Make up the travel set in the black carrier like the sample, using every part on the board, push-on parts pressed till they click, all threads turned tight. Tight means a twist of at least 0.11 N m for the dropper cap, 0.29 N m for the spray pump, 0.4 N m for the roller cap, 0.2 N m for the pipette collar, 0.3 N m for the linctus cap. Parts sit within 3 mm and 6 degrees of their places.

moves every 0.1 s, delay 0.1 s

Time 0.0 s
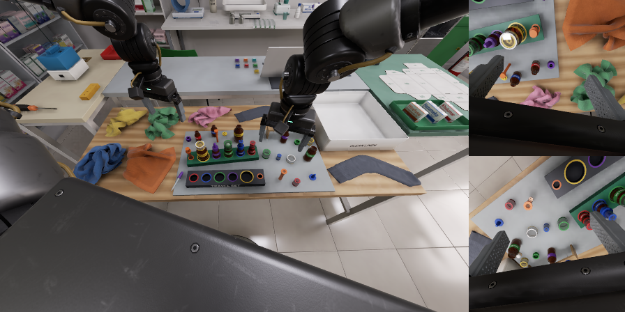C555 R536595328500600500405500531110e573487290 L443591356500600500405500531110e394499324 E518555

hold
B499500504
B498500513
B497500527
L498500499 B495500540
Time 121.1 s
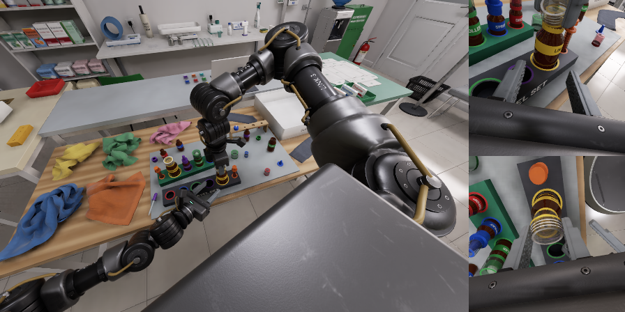C551 R486628339500600501536501407040e533535367 L479639325549531581586501448056e388614237 E464551

R499502501
R500502502500499500500
R501502502500497500500
R501502502500497500500
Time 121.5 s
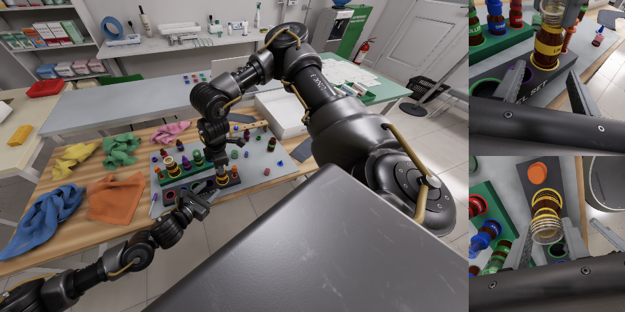C551 R486628339501600501535501406040e533535367 L479639325549531581586501448056e388614237 E464551

R501502502500500500500
R502502502500503500500
R502502501500504500500
R502502501500501500500
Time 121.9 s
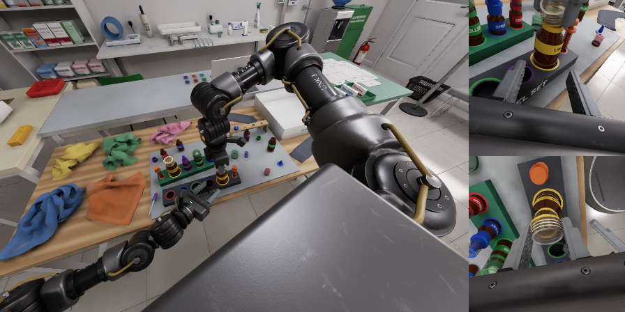C551 R486628340500600501534501406040e534535367 L479639325549531581586501448056e388614237 E464551

R503502500500497499500
R503502500500496499500
R502502499500499499500
R501502499500503499500
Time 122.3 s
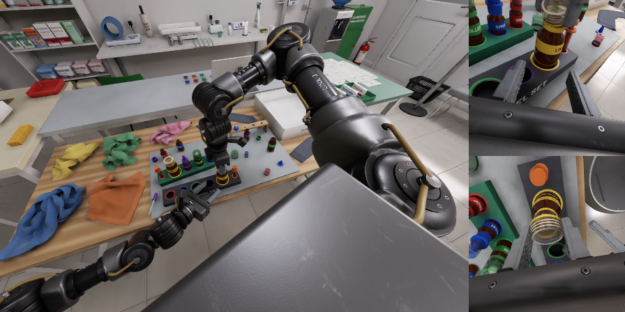C551 R487628339500600501536501407040e535535367 L479639325549531581586501448056e388614237 E464551

R501502498500504499500
R501502499500501500500
R501502499500498500500
R500502499499496500500
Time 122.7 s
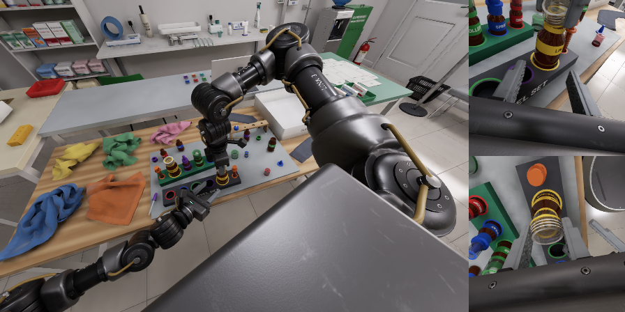C551 R487628339500600501534501406040e534535367 L479639325549531581586501448056e388614236 E464551

R499502498499498499500
R499502499500502499500
R498502499500504500500
R498502500
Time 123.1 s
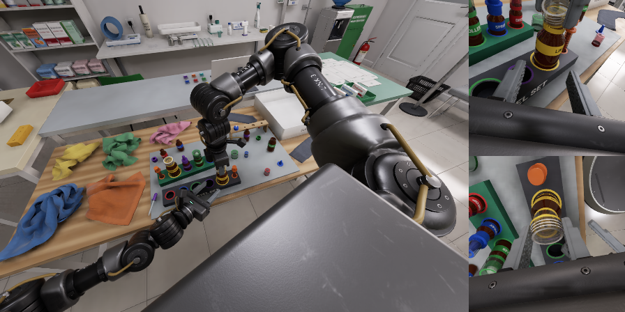C551 R486628339501600502535501406040e533535367 L479639325549531581586501448056e388614236 E464551

R498502501499499500500
R498502501499496500500
R498502501
R498502501500501501500
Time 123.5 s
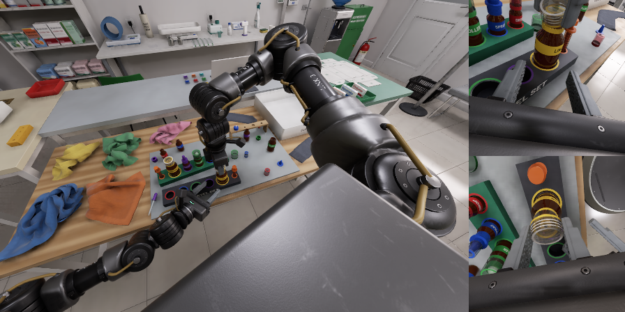C551 R486628339501600501536501407040e532535367 L478639325549531581586501448056e388614236 E464551

R498502501500504501500
R499502502
R500502502500499501500
R501502502500497501500
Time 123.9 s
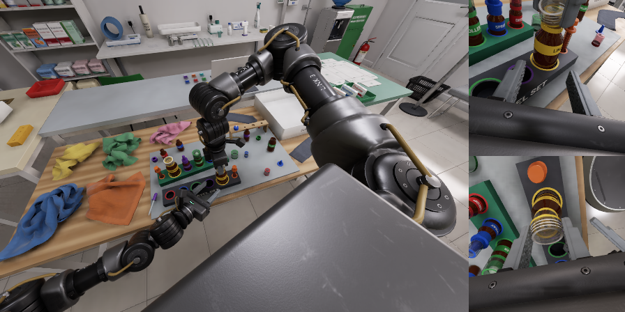C551 R485628339501600501533501406040e533535367 L479639325549531581586501448056e388614237 E464551

R501502502500497500500
R501502502500500500500
R501502502500503500500
hold
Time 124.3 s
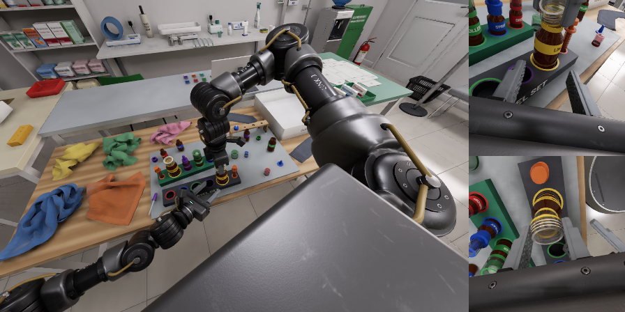C551 R486628340500600501536501407040e534536367 L479639325549531581586501448056e388614237 E464551

R502502502
R503502501501498500500
R503502501501497500500
R502502500500499499500
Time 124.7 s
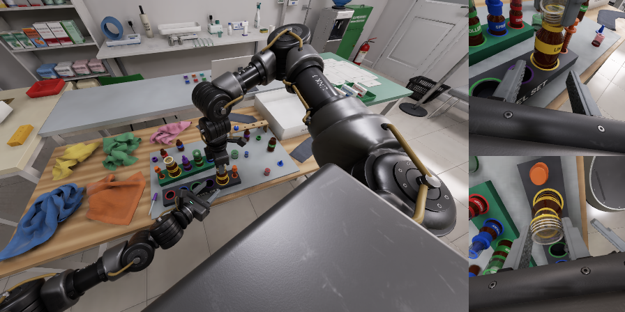C551 R486628340499600501535501406040e535536367 L479639325549531581586501448056e388614237 E464551

R502502500500502499500
hold
hold
hold
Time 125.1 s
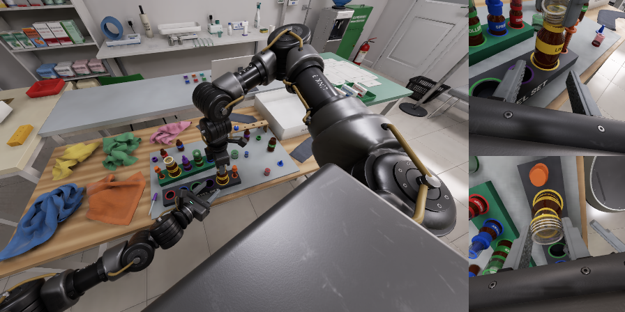C551 R487628340499600501534501406040e535536367 L479639325549531581586501448056e388614237 E464551

R501496500
R501493501e499488498
R501490501e499482497
R501489500e500483497
R500492499e499489498
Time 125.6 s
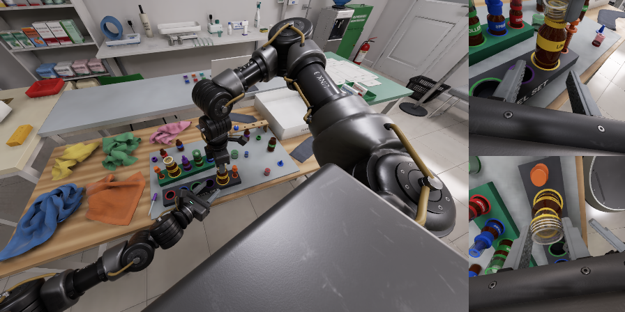C551 R487626340500600501534501406040e535531366 L479639325549531581586501448056e388614236 E464551

hold
hold
hold
R500500500500499500500
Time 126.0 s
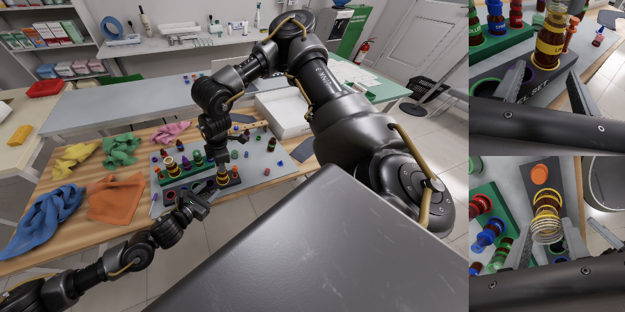C551 R487624339500600501534501406040e535530366 L479639325549531581586501448056e388614236 E464551

hold
R501500500500500500500
hold
R500501499
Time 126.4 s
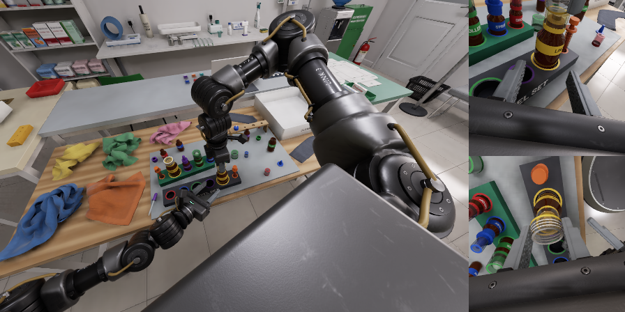C551 R487624340500600501535501406040e535530366 L479639325549531581586501448056e388614236 E464551

R500502498499500500500
R500504496
R501507497
R501509499
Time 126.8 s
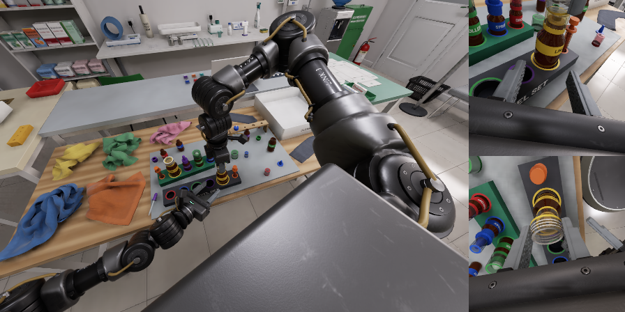C551 R487624339499600501535501406040e535530366 L479639325549531581586501448056e388614236 E464551

R502512499
R502514499
R503516499
R502517500
